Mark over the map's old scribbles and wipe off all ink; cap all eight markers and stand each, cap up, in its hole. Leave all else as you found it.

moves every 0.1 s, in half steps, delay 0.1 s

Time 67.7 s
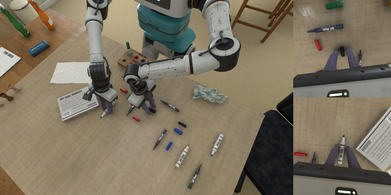C564 R437680321486597479418501557032e441602409 L493680320521597485558500582032e552595331

R500502500
hold
R500502500500500500468 L500500500500500500468
hold
hold
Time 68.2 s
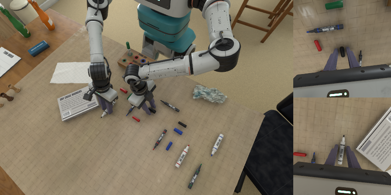C564 R437680321486597479418500557032e441602409 L493680320521597485558500582032e552596331

hold
hold
hold
hold
hold
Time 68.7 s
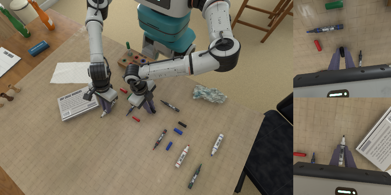C564 R437680321485597479418500557016e441602409 L493680320521597485557500582016e552596331

hold
R502492499 L500488500
R503480500 L497474500501498502500
R504462507495502504500 L485456507508494509500
R512454516490502506500 L472448514517488517500
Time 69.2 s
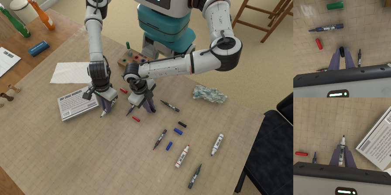C564 R438677321485597478418500557016e440601409 L493677320519597487556500583016e553595331

R518462530484504509500 L463456519522484523500
R524476537481504511500 L460470521525484526500
R528484542479504513500 L459476523528484526500
R533484548478504514500 L450472525533480529500
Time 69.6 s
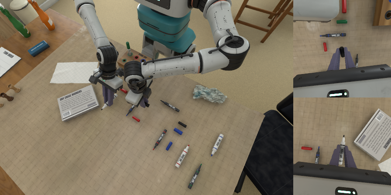C564 R442670327477591466420502559016e429587415 L485668324503600505547494588016e557594331

R541482560470506518500 L434462534544472536500e514518498
R549480572465506520500 L421454540555468542500e514526498
R555478582459506523500 L413446543563468546500
R554474580457508524500e542488485 L412442542568468545500
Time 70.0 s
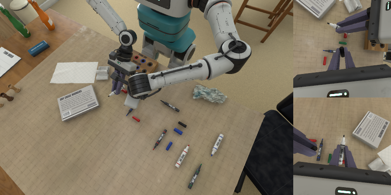C564 R451665341463575446421505561016e430573419 L469659332472588537532472590016e559598331

R544470563463506519500e526524478 L416440538568472539500
R528472542472504514500e507536481 L424444534567476535500
R510480518485502507500 L438456532559482528500
R501488502494502502500 L457470530547486523500e494566511
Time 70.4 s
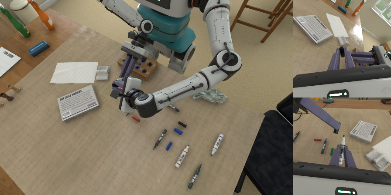C564 R459659353454555430422511561016e435574416 L452646340442550564528438573016e558610331

R497494497 L480488523527492513500e501554510
L498502513512496505500e508530506
L502504506e504512502
hold
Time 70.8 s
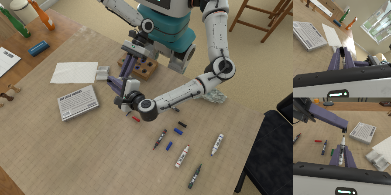C564 R459658353453553430422512562016e435574416 L448644344435532569530428562016e558621333

hold
R497498497 L503504503
R496494495 L504508505
R493490495 L508510506
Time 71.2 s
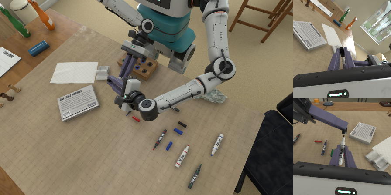C564 R459657352453553430422512562016e435574416 L449644344435532569530428562016e559621333

R492488494 L508510506
R492490491 L507510508500502500500
R492490491 L508512509
R493492492 L507510508
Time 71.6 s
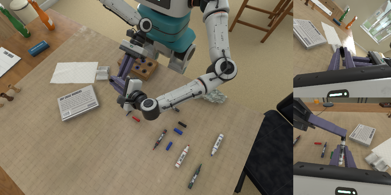C564 R457655351453554430422511562016e433573417 L450646346435532569531428562016e561622334

R493490492 L508510509
R491488492 L508510509
R491490492497502503500
R492494494 L504508507
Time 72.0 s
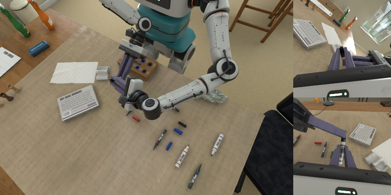C564 R457655351454555431422511561016e433572418 L450646346434531568530428562016e562623334

R495498497 L503504503
R496498498
hold
hold
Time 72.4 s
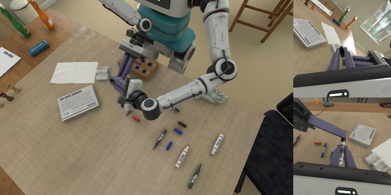C564 R457655351453554430422511561016e433573418 L450646346435532569531428562016e561623334

R497498497498502501516
hold
hold
hold
hold
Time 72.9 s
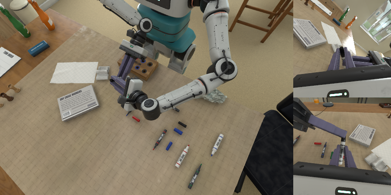C564 R457655351452553430422511562023e434573417 L451647346435532569531428562016e561623334

hold
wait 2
R505494509
R506486522502502496500
R494474542503510485500 L501500502497502503500
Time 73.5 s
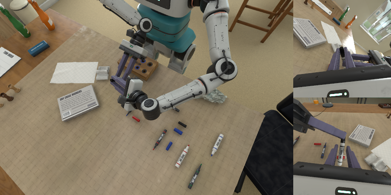C564 R457654351452553430422511562032e434573417 L451647346435532569531428562016e561623334

R477466559506520471500 L508500506495508507500
R457468566512534455500e419476568 L529496528488524516500
R449478560515546444500e412490576 L553488552481540527500
R465504527514554440500e434520549 L574478571478550535500
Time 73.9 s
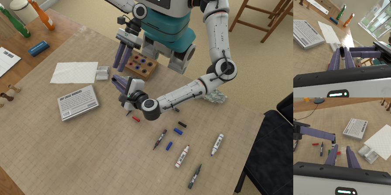C564 R453648363455566440436523574032e422568427 L454647349439532573540433563016e561623334

R491530489513560439500e464546510 L586474581480556541500
R511548464516564442500e490560477 L589472582483556544500
R519556455518566445500e508564461 L587474578488554545500
R522560449521568450500e523564453 L588474580491552545500
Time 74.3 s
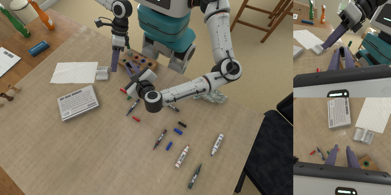C564 R449653363470589466488532594032e412576431 L471641365462529587579461548016e567625335

R522558449522568455500 L585476577492552546500
R522556455522562465500 L571490563497544539500
R517552464520552472500 L551508546501532528500e508514506
R510542475512532484500 L528518526502518517500
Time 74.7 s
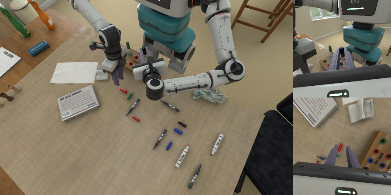C564 R454665352492599493544510589032e420590421 L489637381486526595598493516016e570628336

R502528487505514493500 L511520509
R500514497 L503514503
R499504498498502501500
hold
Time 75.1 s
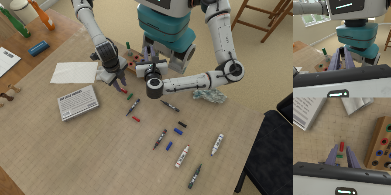C564 R456672349501600500558500582032e424596417 L493641385492524597600500508016e571629337

hold
R500520500500498500500 L500502497
R500540500 L502506496
R502544499 L502512499
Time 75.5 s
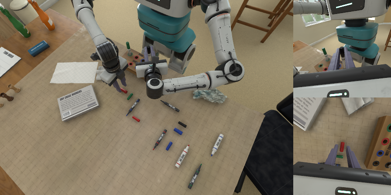C564 R456674349500600500558500581032e424597417 L493641384492525597600500509016e571629337

R502532499 L500518500
R498518501 L498528501
L498534501499500498500
L500536500
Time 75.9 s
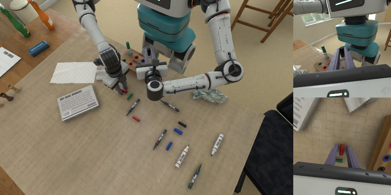C564 R456681349500600500558500582032e425601416 L493645384492525597600500509016e571631338

L500530500
L498518501
hold
hold
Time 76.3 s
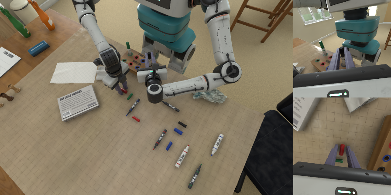C564 R456681349500600500558500582032e425601416 L493651384492525596600499509016e571633339

hold
R500502500500500500468 L500500500500500500516
hold
hold
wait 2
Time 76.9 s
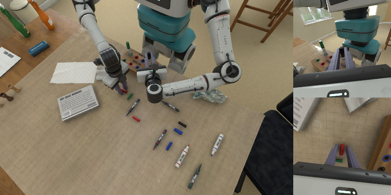C564 R456681349500600500558500582032e425601416 L493651385492525596600499509017e571633339

hold
hold
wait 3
R500492500 L501490492
R500478500 L503478485499500498500
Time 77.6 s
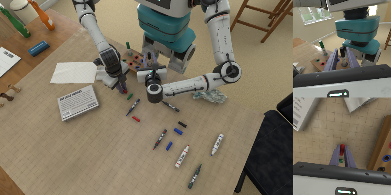C564 R456681349500600500558500582016e425601416 L493651384492525596600499509032e571633339

R504460499499508493500 L504468470495498494500
R514452498498518486500 L509468455492494488500
R526458496499534472500 L516484430485486471500e515450484
R536468493500546460500 L525504412476478454500e518444484
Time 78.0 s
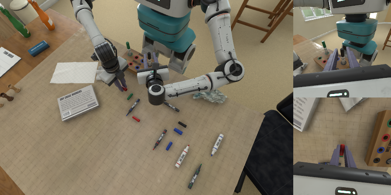C564 R458672349508600498565496576016e423598418 L494645376491530595599492512032e571629337

R536476493503546458500 L524516415473474454500
R533482495504542462500e473514518 L522520428476476460500
R533482495507538465500e482470516 L522520431479476463500e507482496
R537480494511540458500e492436512 L526524417473466457500e519468497
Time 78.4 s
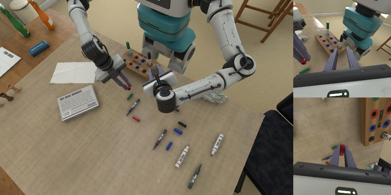C564 R466667347536593493582472550016e416601422 L499648358487551585587465534032e575619335

R537474491516546452500e496438511 L532528396468454448500e520456496
R540468492521550448500e497462508 L535528385465446448500e520458499
R540466492527548445500e495484507 L537530384467442452500e517466498
R540466492532544443500e500498500 L535530382466440458500
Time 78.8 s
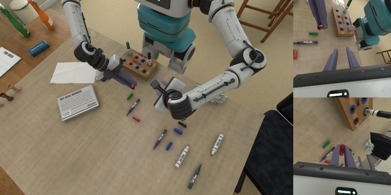C564 R475661346564576487577438514016e415589424 L506654335483575565552451570032e579612334

R540466492535540440500e503508495 L534528380466436461500
R540466492538534440500e508514493 L536528379466432466500
R539466493538528443500e514514488 L536526379465430472500
R530472492531520457500e517510486 L534524383468430478500
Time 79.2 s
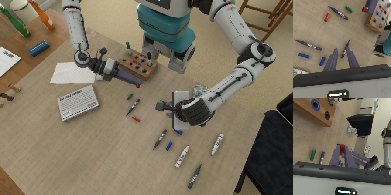C564 R483654344587547483542413475016e416590423 L514660309482592534497465593032e583606334

R520480496522514470500e512506487 L535522388468430485500
R509490498510506484500e508504493 L534520386468428491500
R503496500503502495500 L534520383466428495500
L532524393467434499500
